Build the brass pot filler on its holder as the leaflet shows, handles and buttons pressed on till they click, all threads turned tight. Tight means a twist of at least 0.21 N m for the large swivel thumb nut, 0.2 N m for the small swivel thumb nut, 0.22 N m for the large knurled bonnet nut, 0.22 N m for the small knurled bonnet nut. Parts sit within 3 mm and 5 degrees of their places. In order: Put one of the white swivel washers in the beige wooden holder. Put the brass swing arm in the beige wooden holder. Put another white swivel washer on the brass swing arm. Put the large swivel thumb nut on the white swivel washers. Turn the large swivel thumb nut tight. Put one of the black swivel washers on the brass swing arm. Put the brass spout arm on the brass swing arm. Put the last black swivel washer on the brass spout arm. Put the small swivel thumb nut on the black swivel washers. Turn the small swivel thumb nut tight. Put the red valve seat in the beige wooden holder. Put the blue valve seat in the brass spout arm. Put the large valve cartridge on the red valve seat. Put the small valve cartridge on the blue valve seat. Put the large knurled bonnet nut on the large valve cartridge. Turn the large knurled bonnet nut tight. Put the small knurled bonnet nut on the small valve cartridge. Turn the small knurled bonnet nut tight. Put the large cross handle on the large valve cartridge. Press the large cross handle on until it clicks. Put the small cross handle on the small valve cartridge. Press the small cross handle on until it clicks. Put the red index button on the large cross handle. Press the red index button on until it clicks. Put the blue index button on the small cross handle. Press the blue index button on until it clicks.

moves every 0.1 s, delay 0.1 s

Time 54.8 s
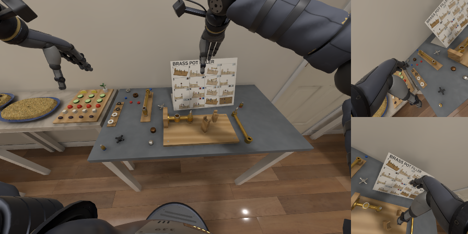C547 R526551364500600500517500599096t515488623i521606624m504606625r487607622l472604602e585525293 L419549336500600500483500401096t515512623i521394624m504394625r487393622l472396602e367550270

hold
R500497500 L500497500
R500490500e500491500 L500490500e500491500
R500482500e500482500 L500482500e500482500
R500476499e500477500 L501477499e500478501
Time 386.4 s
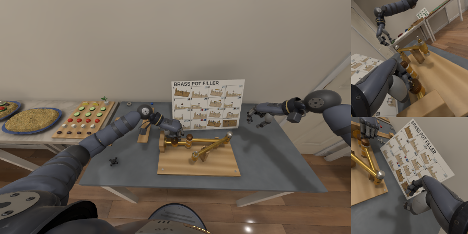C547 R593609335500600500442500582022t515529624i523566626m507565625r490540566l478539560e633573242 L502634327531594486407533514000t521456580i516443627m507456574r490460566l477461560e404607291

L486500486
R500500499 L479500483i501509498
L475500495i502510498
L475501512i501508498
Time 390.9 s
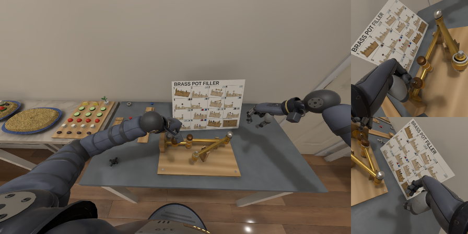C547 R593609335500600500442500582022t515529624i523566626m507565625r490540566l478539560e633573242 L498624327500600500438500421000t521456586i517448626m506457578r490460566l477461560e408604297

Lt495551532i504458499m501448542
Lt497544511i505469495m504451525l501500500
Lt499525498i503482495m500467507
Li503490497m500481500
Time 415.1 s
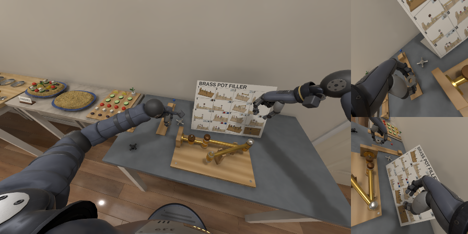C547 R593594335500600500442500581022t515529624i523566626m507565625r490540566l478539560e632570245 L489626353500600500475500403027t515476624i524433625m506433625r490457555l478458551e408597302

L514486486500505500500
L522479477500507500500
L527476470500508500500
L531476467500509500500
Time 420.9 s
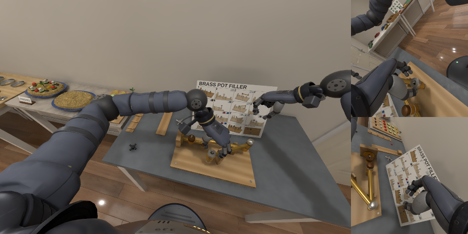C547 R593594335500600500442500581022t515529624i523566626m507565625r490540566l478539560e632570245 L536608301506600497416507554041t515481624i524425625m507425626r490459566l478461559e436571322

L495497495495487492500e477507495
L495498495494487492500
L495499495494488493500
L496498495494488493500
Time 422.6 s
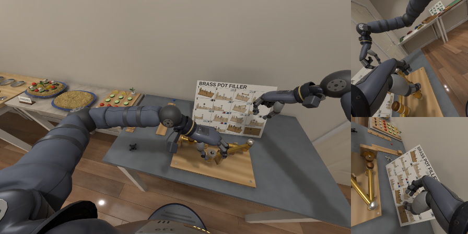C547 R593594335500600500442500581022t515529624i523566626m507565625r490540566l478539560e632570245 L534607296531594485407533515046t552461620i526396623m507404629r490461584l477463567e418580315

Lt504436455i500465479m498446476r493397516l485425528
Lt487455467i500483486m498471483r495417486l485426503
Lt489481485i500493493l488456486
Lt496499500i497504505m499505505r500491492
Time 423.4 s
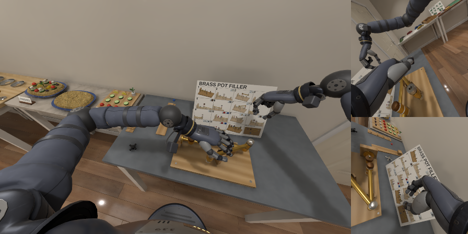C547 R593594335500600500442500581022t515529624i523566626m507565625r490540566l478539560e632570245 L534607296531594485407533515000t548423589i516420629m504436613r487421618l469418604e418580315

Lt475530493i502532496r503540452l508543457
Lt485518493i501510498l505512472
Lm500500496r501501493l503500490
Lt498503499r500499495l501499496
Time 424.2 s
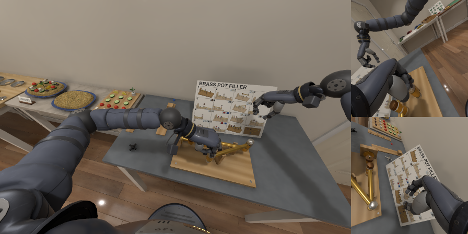C547 R593594335500600500442500581022t515529624i523566626m507565625r490540566l478539560e632570245 L534611296531594485407533515000t521456580i518454624m506456574r490460566l478461560e418582314

L499517500i500498501
L499512501i500498501
L493506508
L486502516e486493497
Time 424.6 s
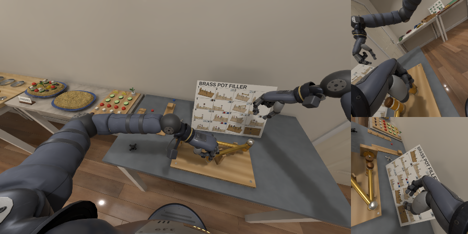C547 R593594335500600500442500581022t515529624i523566626m507565625r490540566l478539560e632570245 L532617297531594485407533515000t521456580i518453624m506456574r490460566l478461560e416585313

L494500518
L507500515
L513500512
L514500512i499497501
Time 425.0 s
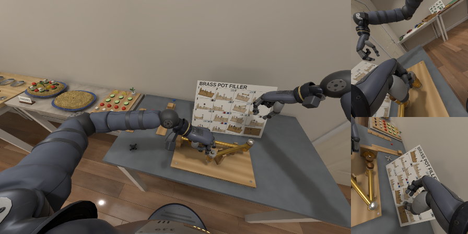C547 R593594335500600500442500581022t515529624i523566626m507565625r490540566l478539560e633570245 L533617304531594485407533515000t521456580i519459622m506456574r490460566l478461560e417584313

L517499514500499500500i499495502
L522499513i497488505
L524500500i497488505
L520500486i499494502
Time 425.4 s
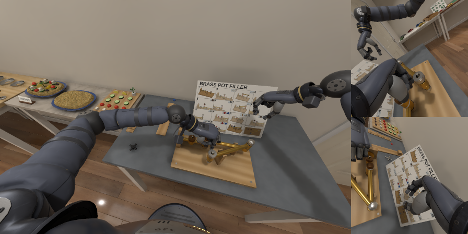C548 R593594335500600500442500581022t515529624i523566626m507565625r490540566l478539560e632570245 L541617307531594485407533514000t521456580i517451625m506456574r490460566l478461560e425584315

L504499482i500499500
L488499485i500502499
L485500489
L489501489i501508498
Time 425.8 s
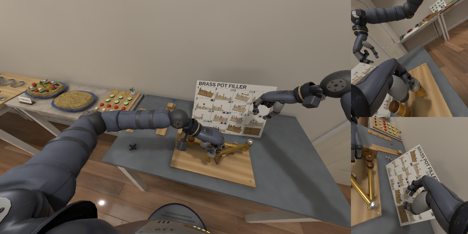C547 R593594335500600500442500581022t515529624i523566626m507565625r490540566l478539560e632570245 L540617301531594486407533514000t521456580i516443627m506456574r490460566l478461560e423585315

L486501486i502511497
L480500484i502514496e481497495
L476500497e478494495
L478500513
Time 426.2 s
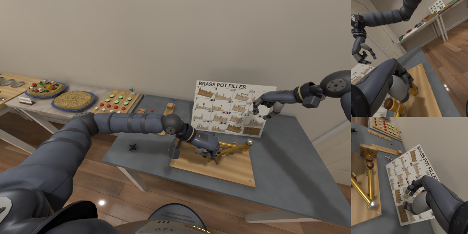C547 R593594335500600500442500581022t515529624i523566626m507565625r490540566l478539560e632570246 L532617297531594486407533514000t521456580i517454624m506456574r490460566l478461560e416584314

L493500518i500499500
L509500516
L515500512
L513500511i499496502
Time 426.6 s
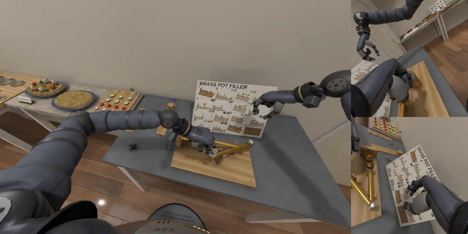C547 R593594335500600500442500581022t515529624i523566626m507565625r490540566l478539560e632570245 L533617304531594485407533514000t521456580i519461620m506456574r490460566l478461560e417583314

L515500513
L521500514i498487506
L525500501i498489504
L521500485i499494502
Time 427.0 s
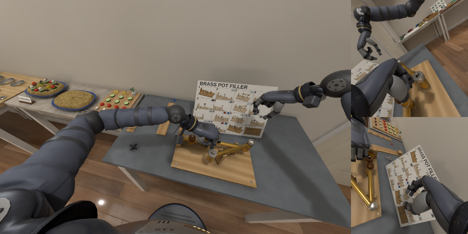C548 R593594335500600500442500581022t515529624i523566626m507565625r490540566l478539560e633570245 L541617307531594485407533514000t521456580i517452625m506456574r490460566l478461560e425584315

L505500481i500499500
L488500485i500499500
L484500490
L487501489e489497498
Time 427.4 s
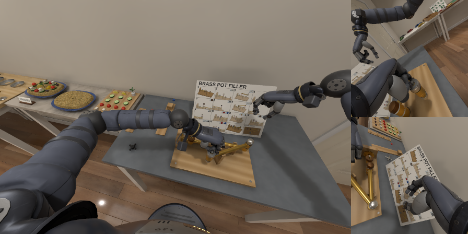C547 R593594335500600500442500581022t515529624i523566626m507565625r490540566l478539560e632570245 L540617301532594486407533514000t521456580i516445626m506456574r490460566l478461560e423584315

L484501486
L478501486
L475501499i501509497
L479500513
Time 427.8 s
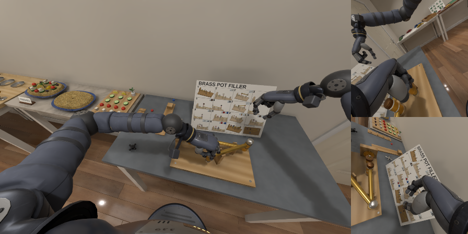C547 R593593335500600500442500581022t515529624i523566626m507565625r490540566l478539560e633570246 L532617297531594486407533514000t521456580i518454624m506456574r490460566l478461560e416583314

L494500517
L510500515i499497501
L515500512
L512500511i499495502
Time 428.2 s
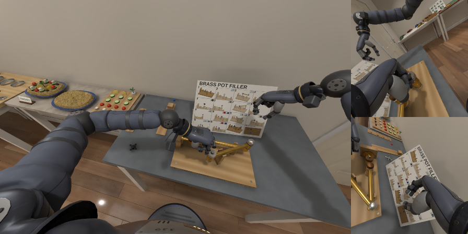C547 R593593335500600500442500581022t515529624i523566626m507565625r490540566l478539560e632570245 L533617303531594485407533514000t521457581i519460621m506456574r490460566l478461560e417582314

L516501514
L523501514i498489504
L525501500i498489504
L521500485i499494502e517498505
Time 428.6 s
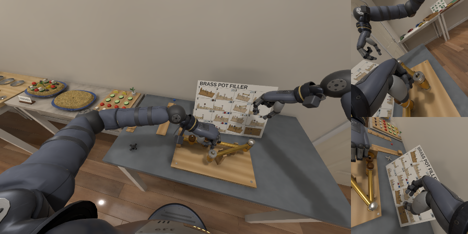C548 R593594335500600500442500581022t515529624i523566626m507565625r490540566l478539560e632570245 L541617307531594485407533514000t521456580i517451625m506456574r490460566l478461560e424583316

L504499482i500499500e503496502
L487499486i500502500
L484500489
L489501489i500502499
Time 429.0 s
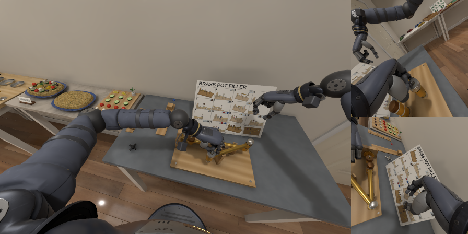C547 R593594335500600500442500581022t515529624i523566626m507565625r490540566l478539560e633570245 L540617301532594486407534514000t521456580i516443627m506456574r490460566l478461560e423583316

L486502486
L479501485i501509498
L475501498i502510497
L478500513i501508497
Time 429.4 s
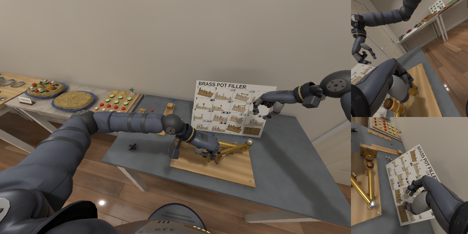C547 R593594335500600500442500581022t515529624i523566626m507565625r490540566l478539560e632570246 L532618297531594486407533514000t521456580i517452625m506456574r490460566l478461560e416582314

L494500517i500502499
L510501515i500498501
L515501512
L513500511
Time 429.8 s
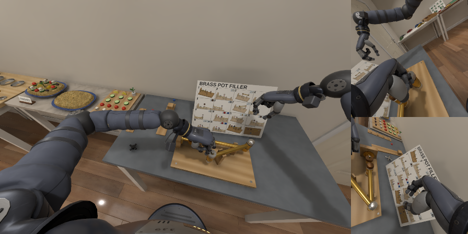C547 R593594335500600500442500581022t515529624i523566626m507565625r490540566l478539560e632570245 L533618303531594485407533514000t521456580i519461621m506456574r490460566l478461560e417582314

L515499514i498492503
L521499515i497487505
L519499509i497486505
Li498491503
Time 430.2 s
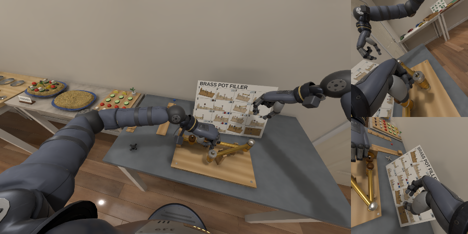C548 R593594335500600500442500581022t515529624i523566626m507565625r490540566l478539560e632570245 L540618308531594485407533514000t521456580i517451625m506456574r490460566l478461560e423583316

Li500499500
Li501504499
hold
Li500502500
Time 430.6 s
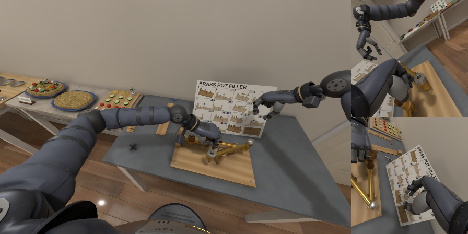C547 R593593335500600500442500581022t515529624i523566626m507565625r490540566l478539560e633570245 L540618309531594485407533514000t521456580i517452625m506456574r490460566l478461560e424583316

L505500496
L511500487e510497504
L509500482e508495504
L496500484e496499499
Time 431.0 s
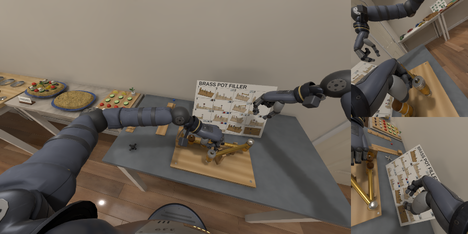C547 R593594335500600500442500581022t515529624i523566626m507565625r490540566l478539560e632570245 L543618304531594485407533514000t521456580i517453624m506456574r490460566l478461560e426581317

L487500488e487501496
L487500489i500501500e488500497
L486501487i501505499
L481501484i501506498
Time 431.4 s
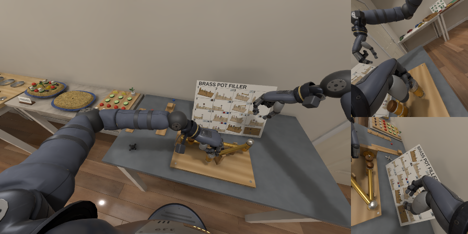C547 R593594335500600500442500581022t515529624i523566626m507565625r490540566l478539560e632570245 L538617299531594486407533514000t521456580i516443627m506456574r490460566l478461560e421582316

L477501490i501509498
L477500506i501508498
L486500516
L502500517i500501500
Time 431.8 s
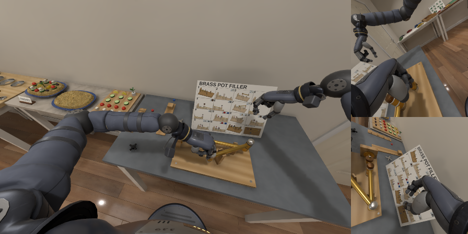C547 R593593335500600500442500581022t515529624i523566626m507565625r490540566l478539560e633570245 L531618300531594486407533514000t521456580i517453624m506456574r490460566l478461560e414581313

L512500514i500499500
L513500512
L514500512i499495502
L519500515i498491504
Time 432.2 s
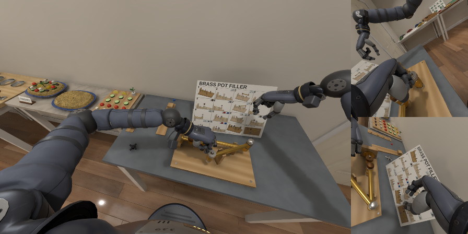C547 R593593335500600500442500581022t515529624i523566626m507565625r490540566l478539560e633570245 L535618306531594485407533514000t521456580i519463619m506456574r490460566l478461560e419581315

L523500508i498488505
L524500492i498490504
L514500483i499494502e511497504
L495499483i500499501
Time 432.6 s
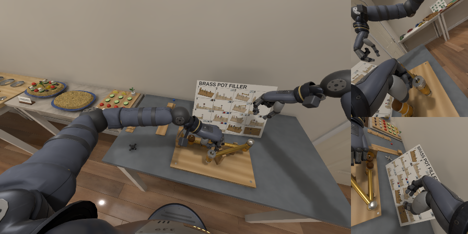C547 R593594335500600500442500581022t515529624i523566626m507565625r490540566l478539560e632570245 L543618304531594485407533514000t521456580i517450625m506456574r490460566l478461560e426581317

L484500488i500501500
L487500490
L488501488i501508498
L483501484i502512497
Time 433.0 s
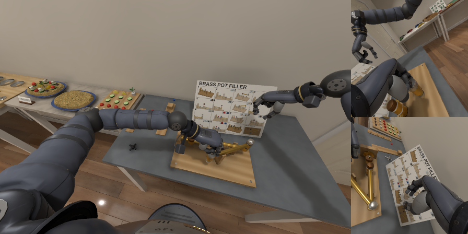C547 R593594335500600500442500581022t515529624i523566626m507565625r490540566l478539560e632570245 L538618299531594485407533514000t521456580i516442627m506456574r490460566l478461560e421581316

L478501490i502513496
L476500506i502512496
L485500516i500502500
L502501517
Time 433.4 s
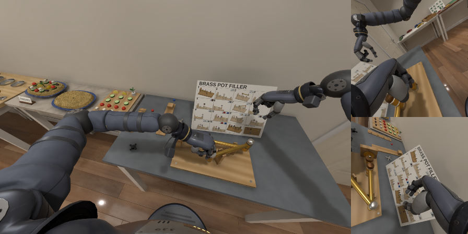C547 R593593335500600500442500581022t515529624i523566626m507565625r490540566l478539560e633570245 L531618300531594486407533514000t521456580i518456623m506456574r490460566l478461560e415581313

L513501513i499497501
L514500511
L514499513i499493502
L520499516i498489504e519498507
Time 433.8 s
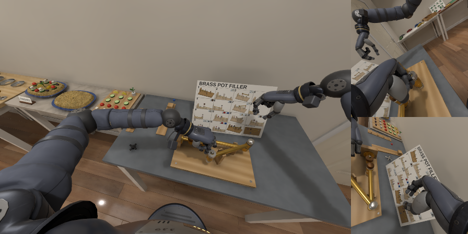C547 R593593335500600500442500581022t515529624i523566626m507565625r490540566l478539560e633570246 L535618306531594485407533514000t521458581i519461621m506456574r490460566l478461560e419581315

L526499508i498488505
L526499492i498490503
L513500482i500497501
L494499483i500501500
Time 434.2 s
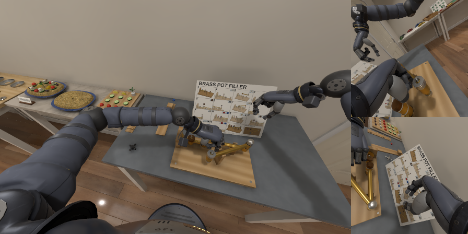C547 R593594335500600500442500581022t515529624i523566626m507565625r490540566l478539560e631570245 L542618304530594485407533514000t521456580i517449625m506456574r490460566l478461560e425581317

L484499488i500503499
L487500490i500502500
L488501488i501505499
L483501485
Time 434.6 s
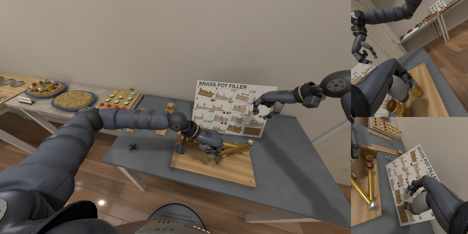C547 R593594335500600500442500581022t515529624i523566626m507565625r490540566l478539560e632570245 L538618299531594486407533514000t521456580i516442627m506456574r490460566l478461560e421581316

L478500490i501510498
L476500505i501510497e479494494
L485500515i501506498e487493497
L503501517i500501500
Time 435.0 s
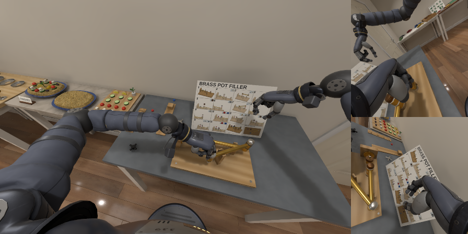C547 R593594335500600500442500581022t515529624i523566626m507565625r490540566l478539560e633570245 L531618300531594486407533514000t521456580i518455624m506456574r490460566l478461560e415579314

L513501514
L513500512
L514499513i499495502
L519499514i498492503
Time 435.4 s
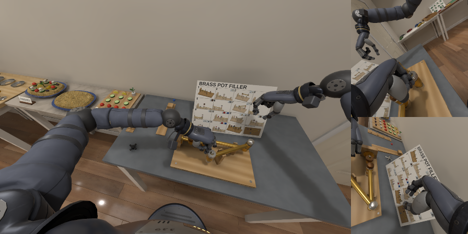C547 R593594335500600500442500581022t515529624i523566626m507565625r490540566l478539560e633570245 L535619306531594485407533514000t521457580i519463620m506456574r490460566l478461560e419580316

L524499508i498489504
L525500492i498491504
L514500482i499493503
L495499483i500500501
